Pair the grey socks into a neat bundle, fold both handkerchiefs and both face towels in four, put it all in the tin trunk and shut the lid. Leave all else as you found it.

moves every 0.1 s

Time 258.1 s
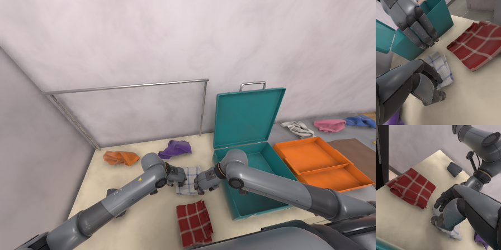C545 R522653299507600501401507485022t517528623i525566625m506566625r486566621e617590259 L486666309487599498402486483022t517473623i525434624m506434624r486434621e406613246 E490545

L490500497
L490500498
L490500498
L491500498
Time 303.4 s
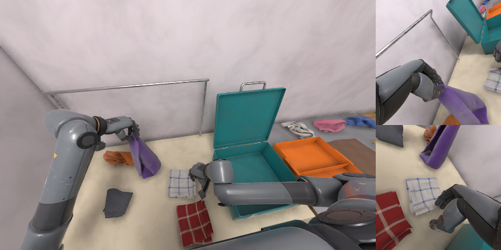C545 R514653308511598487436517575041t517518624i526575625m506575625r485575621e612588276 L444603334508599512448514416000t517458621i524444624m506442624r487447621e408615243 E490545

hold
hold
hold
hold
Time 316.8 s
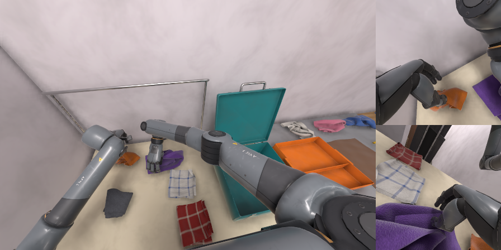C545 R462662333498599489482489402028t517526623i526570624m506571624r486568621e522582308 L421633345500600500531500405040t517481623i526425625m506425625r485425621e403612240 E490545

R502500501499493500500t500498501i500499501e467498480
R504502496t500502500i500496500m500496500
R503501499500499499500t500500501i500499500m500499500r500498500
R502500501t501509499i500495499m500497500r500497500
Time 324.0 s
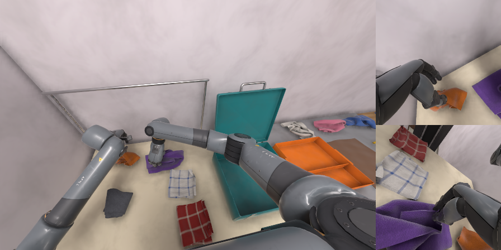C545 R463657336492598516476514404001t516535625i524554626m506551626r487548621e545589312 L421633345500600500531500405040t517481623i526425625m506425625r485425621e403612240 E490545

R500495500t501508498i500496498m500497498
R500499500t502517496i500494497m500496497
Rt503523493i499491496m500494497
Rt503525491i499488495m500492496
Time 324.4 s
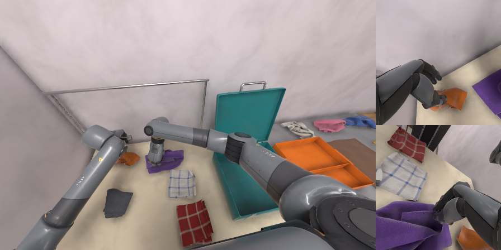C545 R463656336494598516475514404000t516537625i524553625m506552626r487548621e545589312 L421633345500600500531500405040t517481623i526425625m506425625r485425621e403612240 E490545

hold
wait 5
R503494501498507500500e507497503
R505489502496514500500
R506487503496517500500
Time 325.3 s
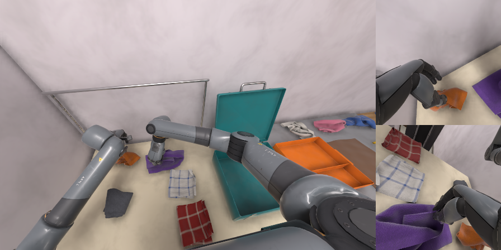C545 R465654337495599514465512407000t516539624i524553625m506552626r487548621e548588313 L421633345500600500531500405040t517481623i526425625m506425625r485425621e403612240 E490545

R507487503496517500500
R507486503496517500500
R506487503496516500500
R506487503496516500500
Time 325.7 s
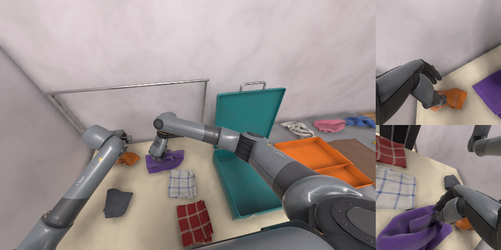C545 R467648338498600509443507418000t515539624i524553625m506552626r487548621e555589313 L421633345500600500531500405040t517481623i526425625m506425625r485425621e403612240 E490545

R506487503496517500500
R507487503496517500500
R507487502496517500500
R506487503496517500500
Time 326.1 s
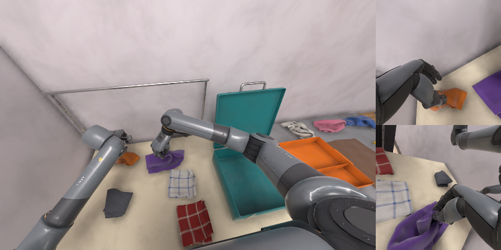C545 R470643339500600504424502435000t515539624i524553625m506552626r487548621e562590312 L421633345500600500531500405040t517481623i526425625m506425625r485425621e403612240 E490545

R506488503496516500500
R508490503497516500500
R509493503499516500500
R510495503500517500500e521500495
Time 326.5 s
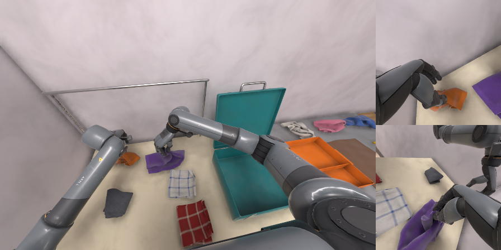C545 R474638340501600500411500455000t515539624i524553625m506552626r487548621e570590310 L421633345500600500531500405040t517481623i526425625m506425625r485425621e403612240 E490545

R509495503500517500500
R509496503500516500500
R509495503500516501500
R510495503500517500500
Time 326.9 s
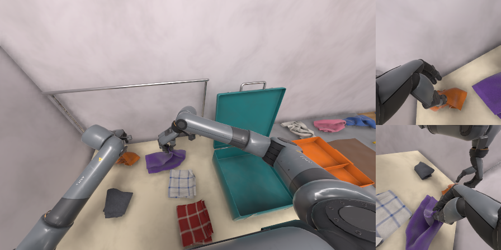C545 R477636341500600499402500479000t515539624i524552625m506552626r487548621e578590307 L421633345500600500531500405040t517481623i526425625m506425625r485425621e403612240 E490545

R510495503500516500500
R509495503500516500500
R510495504501517500500
R509495504501517500500t504521492
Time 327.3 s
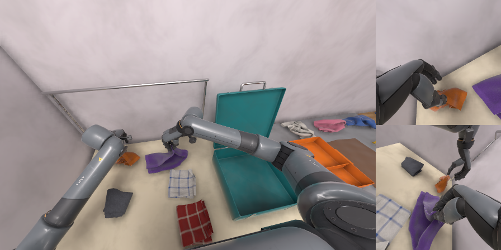C545 R482634343500600500400500503000t515539624i524552625m506552626r487548621e584591303 L421633345500600500531500405040t517481623i526425625m506425625r485425621e403612240 E490545

R510495503500516500500
R509495503500516500500
R509496503500517500500 L501501499
R508499503500517500500 L506504497500503500500
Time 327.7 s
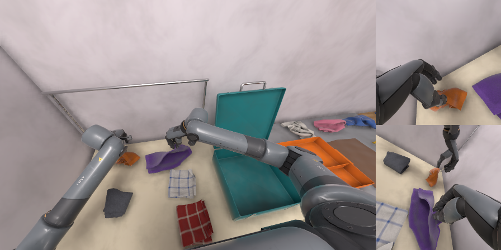C545 R486632344500600500404500528000t515540624i524552625m506552626r487548621e589593299 L421633345500600500531500405040t517481623i526425625m506425625r485425621e403612240 E490545

R508502502500517500500 L512508494500506500500
R508504502500517500500 L515510492500507500500e498500490
R507504502500517500500 L515511491500506500500
R507504502500517500500 L515511491500506500500
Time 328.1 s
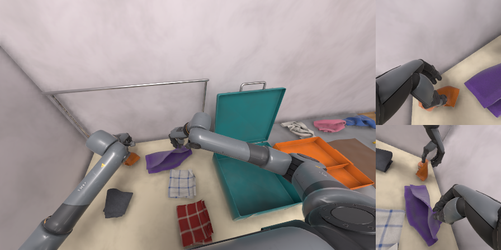C545 R489633346500600500414500551000t515540624i524552625m506552626r487548621e590596295 L427637342500600500523500403040t517481623i526425625m506425625r485425621e402613236 E490545

R507504502500517500500 L515511492500507500500
R507504502500517499500 L515511492500507500500
R507504502500517499500 L515511492500507500500
R507504502501517500500 L515511491500507499500
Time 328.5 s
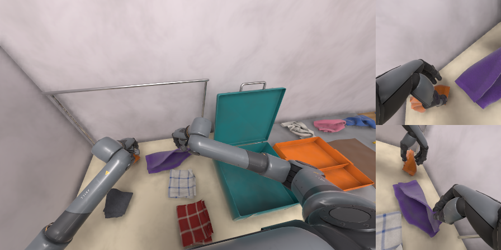C545 R492635347500600499430501572000t515540624i524552625m506552626r487548621e590601291 L433642339500600500513500401040t517481623i526425625m506425625r485425621e403613233 E490545

R507505501501518500500 L514510491500506499500
R507505501500518500500 L515510492500506500500
R507504502500517500500 L515511492500507500500
R507504503500517500500 L515511492500507500500
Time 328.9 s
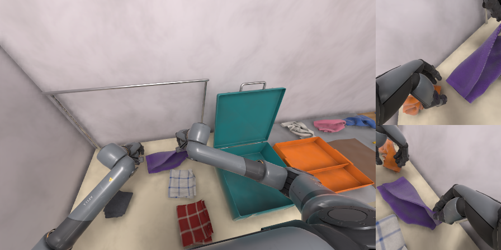C545 R495637347500600500451500587000t515540624i524552625m506552626r487548621e588605288 L440647335500600500503500400040t517481623i526425625m506425625r485425621e403614230 E490545

R507504502500516499500 L514510493500506500500
R504502501500510499500 L509506495
hold
L500500500500501500500
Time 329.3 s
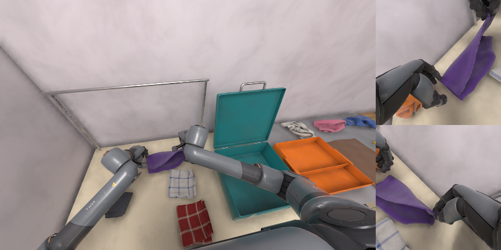C545 R497638348500600500465500594000t515540624i524552625m506552626r487548621e586607286 L444649333500600500498500400040t517481623i526425625m506425625r485425621e404614228 E490545

hold
hold
hold
L506507497503495500500t500499500r500501500
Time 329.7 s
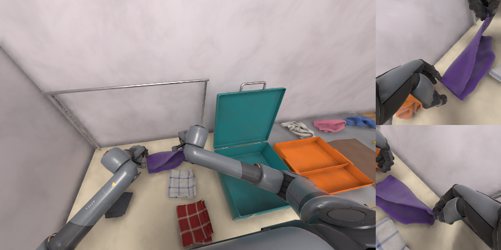C545 R497638348501600500465500594000t515540624i524552625m506552626r487548621e586607286 L444649333500600500497500400040t517481623i526425625m506425625r485425621e404614228 E490545

L511514495506490500500t500500501
L514516494507489501500t500496500i500502500m500501500
L514516494508489501500t500499500m500502500r500501500
L515516494508489501500t500497499m500501500
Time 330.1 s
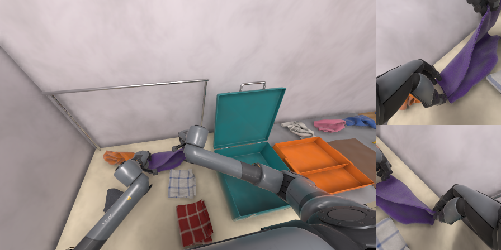C545 R497638348501600500465500594000t515540624i524552625m506552626r487548621e586607286 L449656331498599511514511402036t517479624i526426625m506426624r485426621e412619222 E490545

L514516494507490501500t500501500m500501500
L508513496504494500500t500501500
L503511499502498500500
L500510500
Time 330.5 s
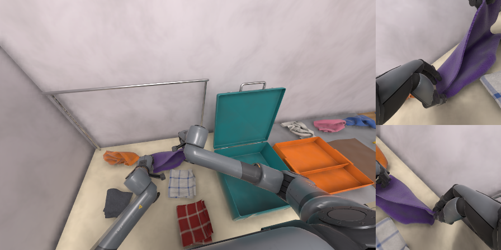C545 R497638348501600500465500594000t515540624i524552625m506552626r487548621e586607286 L453662330497599516521517404036t517479623i526427625m506427624r485426621e419622218 E490545

L499510500501500500500
L500509500e498500499
Re502498502 L500508500501500500500t500498500i500502500m500502500r500503500
L500505501501500501500t500497500m500501500
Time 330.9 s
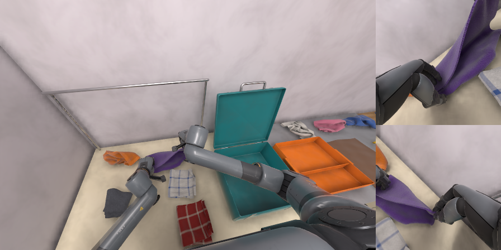C545 R497638348501600500465500594000t515540624i524552625m506552626r487548621e586607287 L453665330496598518521518404035t517479623i526428625m506428624r485428621e419622217 E490545

R500500500 L499502501501500501500t501491498i500505499m500502499r500506500
L499500502502500500500t501485497i499508499m500504499
L499499502502500500500t501483496i499509498m500505499r500504500
L500499502t501488497i499507498m500505499r500503500
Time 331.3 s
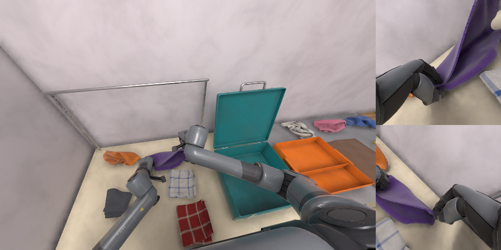C545 R497638348501600500465500594000t515540624i524552625m506552626r487548621e586607287 L452665331496598520521520404012t518463620i525436623m506432623r486433621e419622217 E490545

L500500503501500500500t501492498i500506499m500505499r500503500
L500500502r500504500
Lt500497500m500503500
Lt500499500r500503500
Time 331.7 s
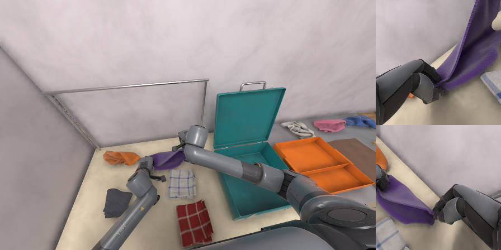C545 R497638348501600500465500594000t515540624i524552625m506552626r487548621e586607287 L452665331496598521521521404007t518461620i525438623m506436623r486437621e419622217 E490545

Lt500501501i500501500m500502501r500503500
Lt500502501
L500499499497500500500t500505502i500499501m500500501r500499500
L500498499493500499500t499508502i500496501m500498500r500495500
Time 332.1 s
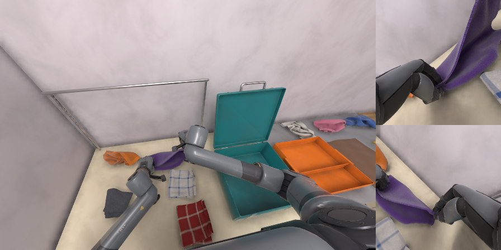C545 R497638348501600500465500594000t515540624i524552625m506552626r487548621e586607287 L452665331496598519521519404010t518464622i525438624m506437624r486439621e419622218 E490545

L500498499491500498500t499513502i501492501m500493500r499491500
L500498498491500498500t499511501r499492500
L501497499491500498500i500495500
L501498501491500498500
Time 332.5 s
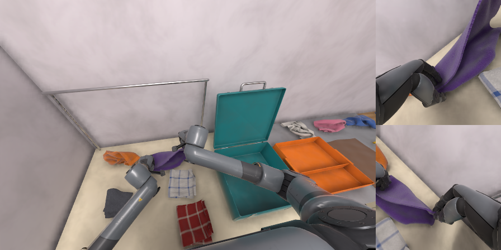C545 R497638348501600500465500594000t515540624i524552625m506552626r487548621e586607287 L453664330499600504521504402030t517476623i526430624m506430624r485430621e419622222 E490545

L500498502491500498500i500499500
L499498502491500498500
L500498501494500499500
hold
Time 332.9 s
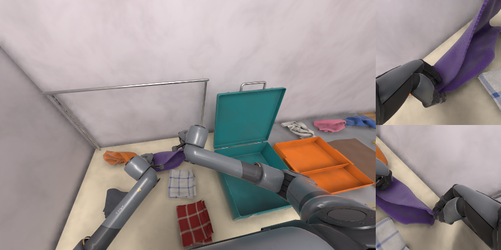C545 R497638348501600500465500594000t515540624i524552625m506552626r487548621e586607287 L453664330501600494521494403031t516477623i526430624m506430624r485430621e419622228 E490545

hold
hold
L499501500498500499500
L499503500496500499500
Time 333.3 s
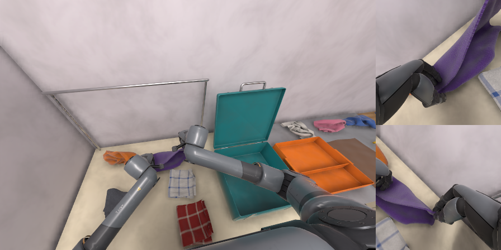C545 R497638348501600500465500594000t515540624i524552625m506552626r487548621e586607287 L452664330502600492521492403031t516477623i526430624m506430624r485430621e419622228 E490545

L500503500495500499500
L500502500495500499500
hold
hold
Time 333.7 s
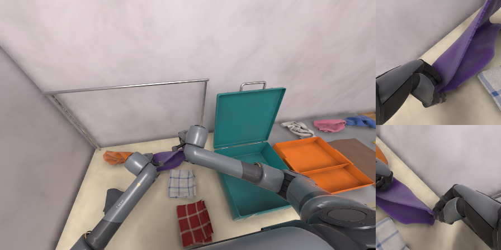C545 R497638348501600500465500594000t515540624i524552625m506552626r487548621e586607287 L452664330503599487521486403031t516477623i526430624m506430624r485430621e420622231 E490545

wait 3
L500502500
hold
Lm500500501
hold
Li500500501m500499501
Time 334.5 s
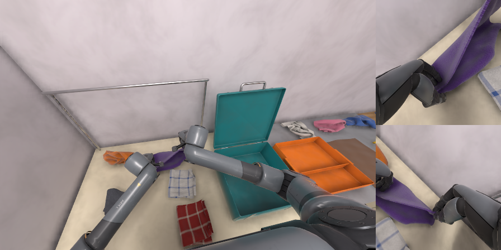C545 R497638348501600500465500594000t515540624i524552625m506552626r487548621e586607287 L452665330503599487521487403031t516477623i526430625m506430625r485430621e420622231 E490545

Lt500499500i500501500m500501500r500501500
L500501499501500500500t501496500i500502500m500502500r501506500
L500501500503500501500t500498501i500503500m500503500r500503500
L500501501503500501500t500498500i500502500m500501500r500505500
L499500503t501493498i500505499m500503499r500504500
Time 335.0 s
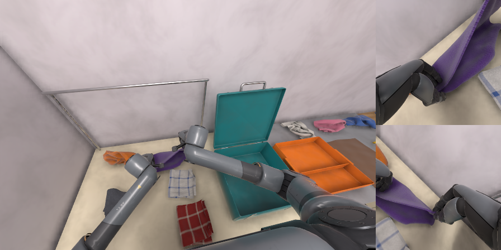C545 R497638348501600500465500594000t515540624i524552625m506552626r487548621e586607287 L452665331502599490521490403026t517475624i525432625m506432625r486434621e420623229 E490545

L499500503501500500500t500499500i500501500m500501500r500502500
L499499503t500494499i500503499m500502499r500503499
L500499502502500500500t501489497i500506498m500503499
L500498503504500501500t501483495i499509498m500505499r500502500
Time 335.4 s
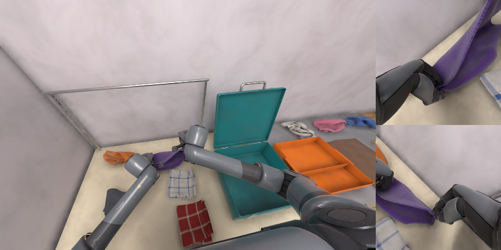C545 R497638348501600500465500594000t515540624i524552625m506552626r487548621e586607287 L452665332502600492521491403015t517467622i525437623m506435624r486438621e419622229 E490545

L500498502504500501500
L499498501503500501500i500505499m500503499r500502500
Lt501492498i500506498m500504499r500503500
hold
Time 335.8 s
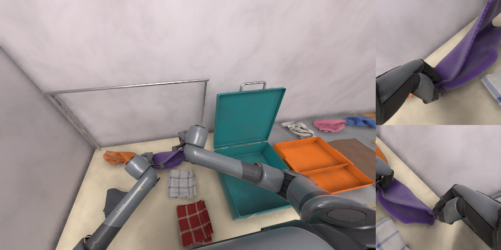C545 R497638348501600500465500594000t515540624i524552625m506552626r487548621e586607287 L452664333501600496521496402005t518460621i525440623m506438623r486441621e419622228 E490545

Li499507498r500502500
Lm500504499r500502500
L500500501501500500500t501493498
L500499502503500500500t500497499i500504499m500502499r500499500
L499498503504500501500t500505501i500499500m500498500r500495500
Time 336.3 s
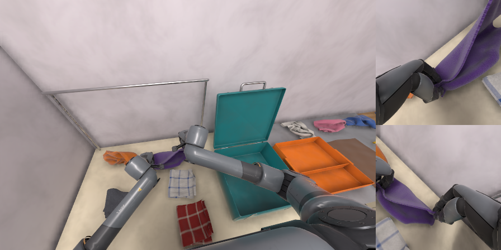C545 R497638348501600500465500594000t515540624i524552625m506552626r487548621e586607287 L452664333501600499521499402005t518461621i525439624m506439624r486442621e419622228 E490545

L499497504506500502500t499512503i500495501m500495501r499491500e496499498
L499497505506500501500m500496501r499494500
L499497505506500501500t499511502i501492501m500494501r499493500
L500497504506500501500t500506500i500495500m500496500
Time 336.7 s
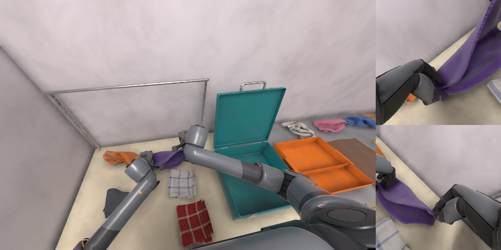C545 R497638348501600500465500594000t515540624i524552625m506552626r487548621e586607287 L451662336499600508521508403025t517474624i525432625m506433625r486433621e418622227 E490545

L500496503505500501500
L500494502504500501500
L500493502504500501500
L500493501504500501500
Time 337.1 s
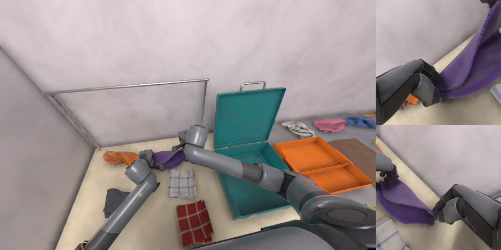C545 R497638348501600500465500594000t515540624i524552625m506552626r487548621e586607287 L451660337497599514521514403028t517476624i526431625m506431625r485431621e418622226 E490545

L500493501504500501500
L500493501503500501500
L500495501502500500500
L500498501501500500500
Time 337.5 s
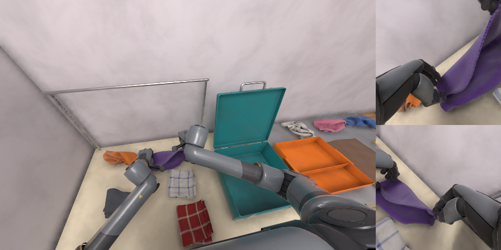C545 R497638348501600500465500594000t515540624i524552625m506552626r487548621e586607287 L451657337496598518521518404028t517476624i526431625m506431625r485431621e418622225 E490545

hold
hold
L500502501498500500500t500499500
L499504503496500499500t500498500r500501500
L499505504495500499500t500499500i500501500m500501500
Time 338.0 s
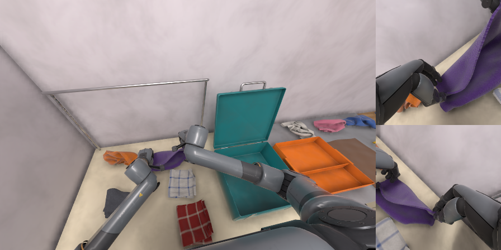C545 R497638348501600500465500594000t515540624i524552625m506552626r487548621e586607287 L451658338497599515521516403027t517475624i526431625m506431625r485431621e418622226 E490545

L499505503495500499500t500497500i500502500m500503500r500503500
Li500501500m500501500r500505500
L500501498t500492498i500503499m500502499
Lt500497500i500504500m500504500
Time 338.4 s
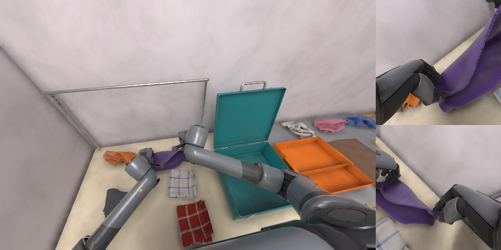C545 R497638348501600500465500594000t515540624i524552625m506552626r487548621e586607287 L451660338497599511521511403022t517471623i525433624m506433624r486436621e419622228 E490545

L500500497t500497500r500503500
L500500497t500499501i500503501m500504501r500503500
L501501497t500497500i500504500m500505500r500505500
L501501497t500496500i500505500m500505500
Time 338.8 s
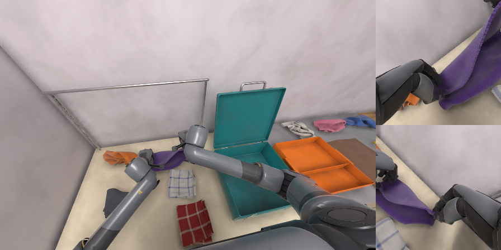C545 R497638348501600500465500594000t515540624i524552625m506552626r487548621e586607287 L451660337497599511521511403013t517468623i525437625m506439625r486439621e419622227 E490545

L501500497t500498499i500502499m500501499r500505500
Lt501492498i500504499m500502499r500504500
Lt500499500i500501500m500501500r500501500
Lt500496499i500503500m500502500r500502500
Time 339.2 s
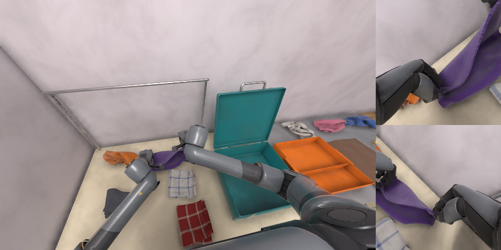C545 R497638348501600500465500594000t515540624i524552625m506552626r487548621e586607287 L451660336497599511521511403004t517462622i525442624m506442624r487444621e419622226 E490545

Lt501492497i500506498m500503499r500502500
Lt501486495i499509497m500505498r500503500
hold
hold
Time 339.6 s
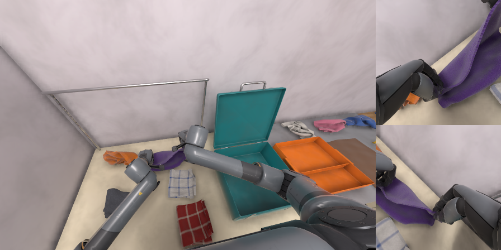C545 R497638348501600500465500594000t515540624i524552625m506552626r487548621e586607287 L451660336497599511521511403000t517455620i524446623m506445623r487447621e419622226 E490545

Lm500503499r500501500
Lt502492497i500506498
hold
Lm500503499r500501500
hold
L500499500i499507497m500503499
hold
Lt502492497
hold
Lr500501500
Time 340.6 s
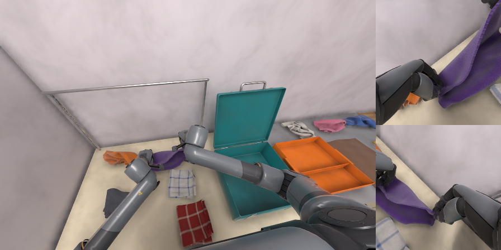C545 R497638348501600500465500594000t515540624i524552625m506552626r487548621e586607287 L451660336497599511521511403000t517455620i524446623m506448623r487448621e419622226 E490545

L500500499499500500500t501494498i500506498m500501500r500499500
L500500498498500499500t501501501i500502500m500497501r500496500
L500500496497500499500t500511503i501494501m500491502r499490500
L500501496496500499500t500516503i501491501m500492501r499492499
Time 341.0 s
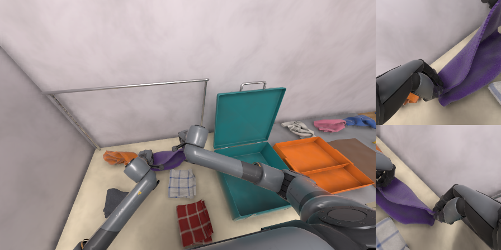C545 R497638348501600500465500594000t515540624i524552625m506552626r487548621e586607287 L451660335498600507521508403002t517461622i524443624m506442624r486442621e418622226 E490545

L501501496496500499500t500511502i501493501m500494501r499493500
L501500496497500499500t500511500i501492500m500492500r499491500
L500501497498500500500t500504500i500497500m500495500r500495500
L500505498498500500500t500506500i501494500m500493500r499494500
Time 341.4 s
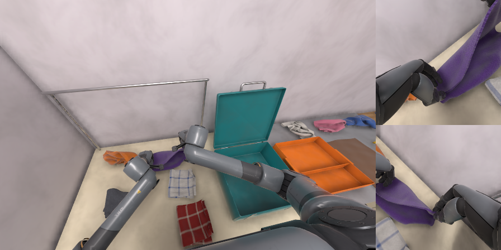C545 R497638348501600500465500594000t515540624i524552625m506552626r487548621e586607287 L452661334499600503521503402022t517472623i525434625m506434624r486434621e418622227 E490545

L500507498t500503500i500497500m500497500r500497500
L500508499499500500500t500503500i500497500m500497500r500497500
L500508499499500500500t500502500i500498500r500498500
L501507499499500499500
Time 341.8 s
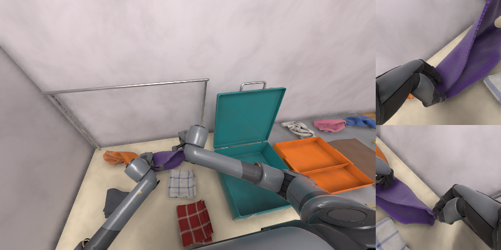C545 R497638348501600500465500594000t515540624i524552625m506552626r487548621e586607287 L452664333500600502521502402029t517476623i526430625m506431625r485430621e419622227 E490545

L500505499m500499500
L500503500
hold
L500500500
hold
